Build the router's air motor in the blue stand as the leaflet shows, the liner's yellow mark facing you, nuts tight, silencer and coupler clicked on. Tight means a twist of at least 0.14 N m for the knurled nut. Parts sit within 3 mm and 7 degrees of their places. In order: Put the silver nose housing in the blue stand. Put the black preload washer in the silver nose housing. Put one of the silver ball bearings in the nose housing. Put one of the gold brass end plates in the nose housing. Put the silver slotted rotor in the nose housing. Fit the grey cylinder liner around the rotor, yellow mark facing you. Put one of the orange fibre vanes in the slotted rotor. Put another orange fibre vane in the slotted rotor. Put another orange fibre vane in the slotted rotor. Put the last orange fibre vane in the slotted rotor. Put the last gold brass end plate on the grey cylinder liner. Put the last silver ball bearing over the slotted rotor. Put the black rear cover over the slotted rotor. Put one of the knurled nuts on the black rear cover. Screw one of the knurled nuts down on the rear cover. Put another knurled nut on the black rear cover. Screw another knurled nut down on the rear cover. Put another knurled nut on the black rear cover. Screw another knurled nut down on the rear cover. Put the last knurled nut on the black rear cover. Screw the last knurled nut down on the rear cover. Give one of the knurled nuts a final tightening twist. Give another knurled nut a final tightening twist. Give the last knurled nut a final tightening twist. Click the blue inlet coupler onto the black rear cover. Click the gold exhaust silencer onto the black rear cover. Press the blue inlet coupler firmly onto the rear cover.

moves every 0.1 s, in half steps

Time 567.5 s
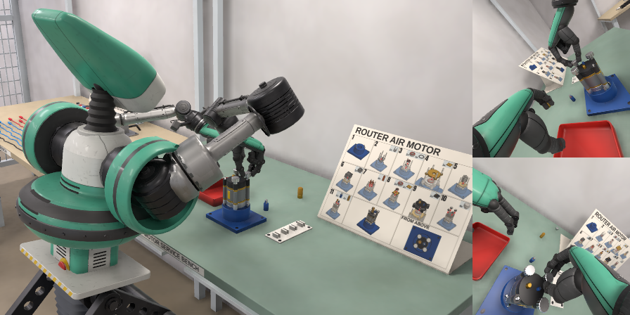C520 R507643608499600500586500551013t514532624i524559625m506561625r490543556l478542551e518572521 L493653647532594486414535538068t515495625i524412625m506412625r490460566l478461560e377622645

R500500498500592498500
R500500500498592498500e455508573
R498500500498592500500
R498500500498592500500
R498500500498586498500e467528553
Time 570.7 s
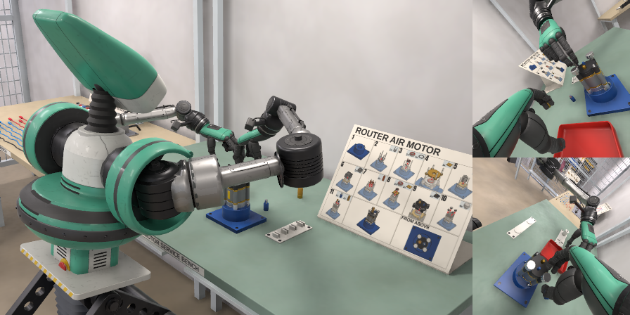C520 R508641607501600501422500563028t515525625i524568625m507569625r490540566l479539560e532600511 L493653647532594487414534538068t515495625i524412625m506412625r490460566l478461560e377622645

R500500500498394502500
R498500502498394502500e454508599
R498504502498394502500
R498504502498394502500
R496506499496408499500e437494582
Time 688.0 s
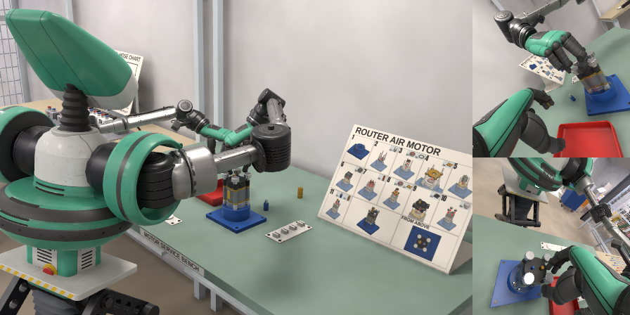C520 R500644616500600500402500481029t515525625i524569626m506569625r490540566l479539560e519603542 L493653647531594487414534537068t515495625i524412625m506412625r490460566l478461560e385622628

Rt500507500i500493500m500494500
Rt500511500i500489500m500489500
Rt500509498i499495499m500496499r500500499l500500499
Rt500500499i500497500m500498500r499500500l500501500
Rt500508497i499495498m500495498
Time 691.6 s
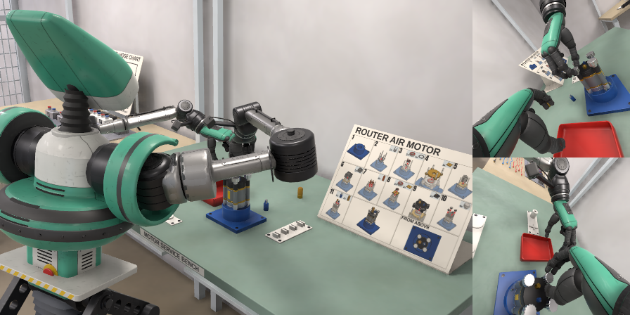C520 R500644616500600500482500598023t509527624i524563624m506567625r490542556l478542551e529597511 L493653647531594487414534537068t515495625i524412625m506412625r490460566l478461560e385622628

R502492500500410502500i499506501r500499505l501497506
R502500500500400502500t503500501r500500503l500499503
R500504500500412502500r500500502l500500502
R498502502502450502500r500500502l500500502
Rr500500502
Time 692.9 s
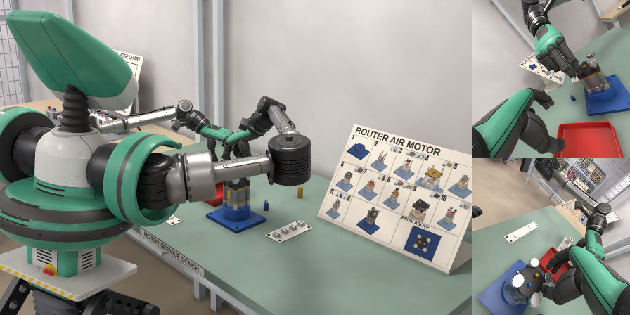C520 R500643616500600500421499561029t515525625i523569625m506569625r490540566l479539560e528603521 L493653647531594487414534537068t515495625i524412625m506412625r490460566l478461560e384622628

R500504500t500512500i500490500m500489500
R500504500t500505499i500498500m500498499
Rt501516495i499493498m500493497r500500498l500501498
Rt503527488i498489495m499489494r500500497l500500497
Rt504534484i498484494m499484493
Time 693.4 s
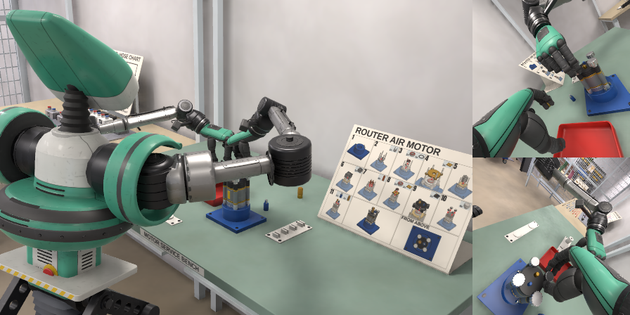C520 R500644616500600500421500561014t515533624i523563625m506562624r490540564l479539558e528603521 L494653647531594487414534537068t515495625i524412625m506412625r490460566l478461560e384622628

R498504500i498484494r500500497l501500497
R498508500500506500500i498484494r500500497
R498510500498542498500l501501498
R500512500498580498500r500500497l500500498
R500512500500596500500l500500498
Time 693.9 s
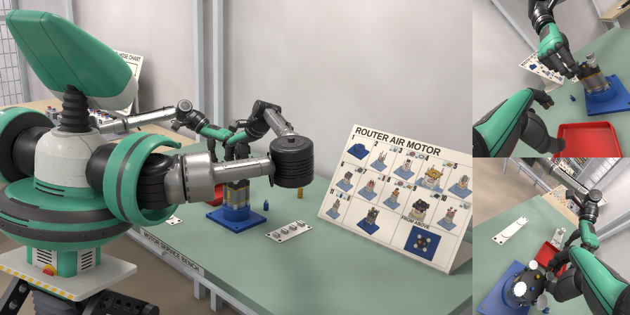C520 R500645616500600500442500582012t512534623i523561624m506562624r491540560l479540555e529602515 L493653647531594487414534537068t515495625i524412625m506412625r490460566l478461560e384622628

R502510502500596500500e503478466
R504510503500578500500t512532485i498488495m499483492r499501498l500501498e499476484
R504508503500540500500
R504508503500512500500t518531486i498490497m499482492
Rr500501499l500501499
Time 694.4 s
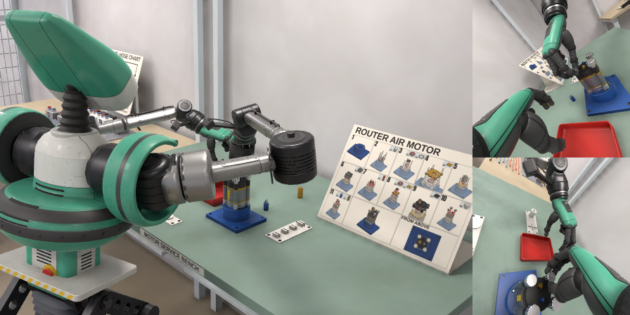C520 R500645616499600501491499600009t505536622i524557623m505562624r490541558l479540552e529598511 L493653647531594487414534537068t515495625i524412625m506412625r490460566l478461560e384622628

Rt519531485r500501499
Rt511518494i498494498m501491496
R504504503t500502499i499499499m501500499r500499500l500499500
R504502501498502500500t499499500i500500499m501501500r500499501l500499501
R504500501t499499500i500501500m500502500
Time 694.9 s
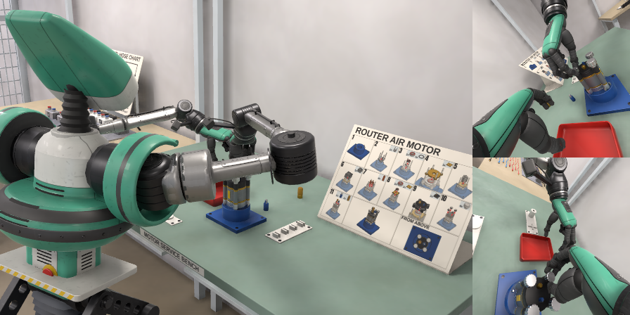C520 R500645616499600500491500600012t505534622i525559624m505563624r490541557l478540552e529598511 L493653647531594487414534537068t515495625i524412625m506412625r490460566l478461560e384622628

R504498501t500499500i500502500m500502500
R502496500t500499500i499502500m500503500
R500488500t504492500i500507500m500505500r500500502l501500502
R500472500t507491501i500510501r500500504l501499504
R500468492500482500500t508494502i499508502m501503501r500499504l500499503
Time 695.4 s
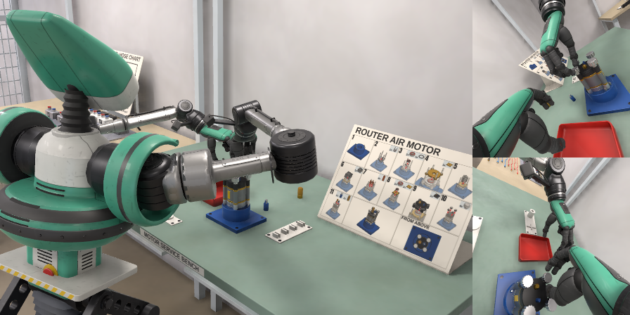C520 R500642616500600500492500600025t508527623i525566624m505568624r490540560l479540554e529597511 L493653647531594487414534537068t515495625i524412625m506412625r490460566l478461560e384622628

R498478477500446500500i499502501r500498503
R499490465498420500500t503500501r500499503l500500502
R497494463500408502500t502500500
R497496463500406502500e501516518
R497498463500408502500r500501501l500500502e498510530
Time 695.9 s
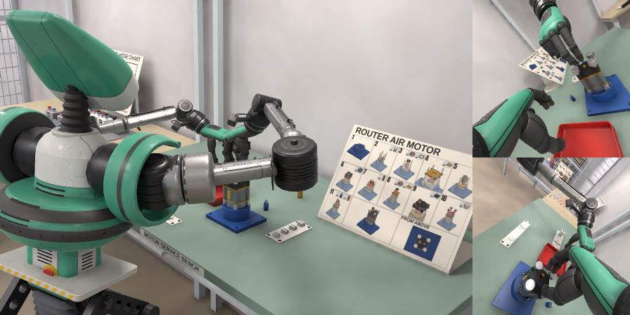C520 R500638608501600500430500571029t514525624i524569625m506569625r490539564l478539557e530601510 L494653647531594487414534537068t515495625i524412625m506412625r490460566l478461560e384622628

R495498462498408502500r500501501e495504536
R495496462498406502500r500501501e493502548
R495504471498424502500r500500501l501500501e494506544
R499524485498460502500r500500501e497514524
R501528496e499508506
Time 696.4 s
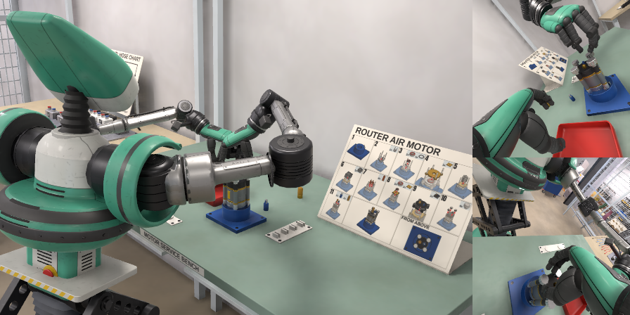C520 R499640600500600501400500510029t515525624i524569625m506569625r490540566l479539559e529603519 L493653647531594487414534537068t515495625i524412625m506412625r490460566l478461560e384623628

R500526498
R498518498
hold
hold
hold
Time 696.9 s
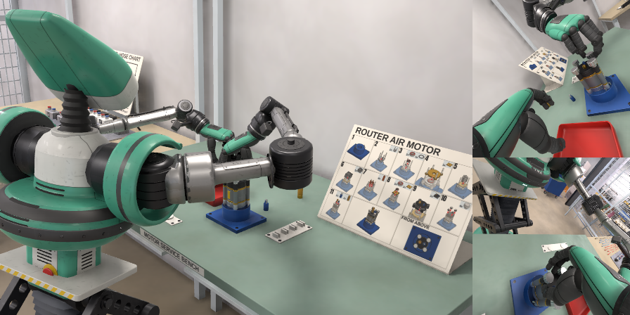C520 R499644600500600500400500509029t515525624i524569625m506569625r490540566l479539560e529604519 L493653647531594487414534537068t515495625i524412625m506412625r490460566l478461560e385622628

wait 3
R498498498
hold
hold
Rt500502500i500499500m500498500
Rt500508500i500493500m500492500
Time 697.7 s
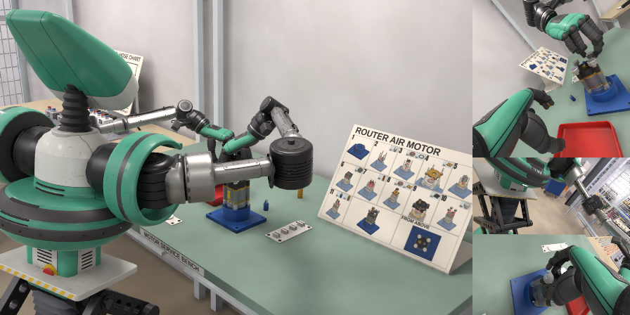C520 R499644600500600500400500509029t515525624i524568625m506569625r490540566l479539560e529604519 L493653647531594487414534537068t515495625i524412625m506412625r490460566l478461560e385622628

Rt500509500i500491500m500491500
Rt501508498i499496499m500496498r500500499l500500499
Rt502520493i499492497m500491496r500500497l500500498
Rt504531486i498487494m499485492l500500497
Rt503525490i499489496m499487495r500500497
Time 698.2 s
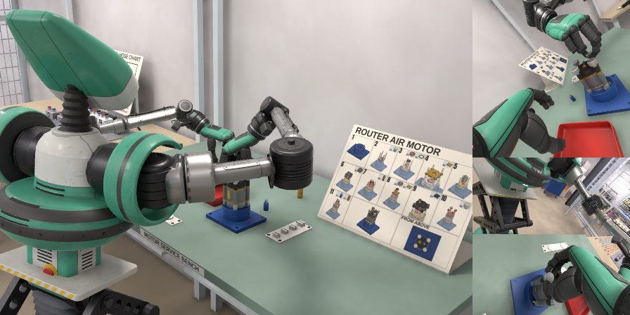C520 R499644600500600500400500509013t515533623i524561624m506562625r490540564l479539558e529604519 L494653647531594487414534537068t515495625i524412625m506412625r490460566l478461560e385622628

Rt502521492i498491497m499489495r500500497l501501498
Rr500500497l501501498
Rt502521492r500500497l501501498
Rr500500497l500500498
R498502500t503525490i499490497m500487495l500500498
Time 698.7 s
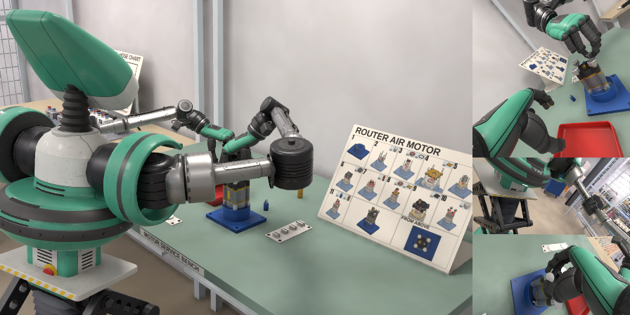C520 R499644599500600500400500509013t515533623i523560624m505562624r490540559l479540554e529604519 L494653647531594487414534537068t515495625i524412625m506412625r490460566l478461560e385622628

R498508500500506500500t502524490r500501497l500500498
R498510500500542500500t502525490l500501498
R500512500500584498500t503528488i498489496m500486494
R500512500500606498500t505532485i497488495m499484492r499501499l500501499e507494410
R500510502500608500500r499502499l500501499
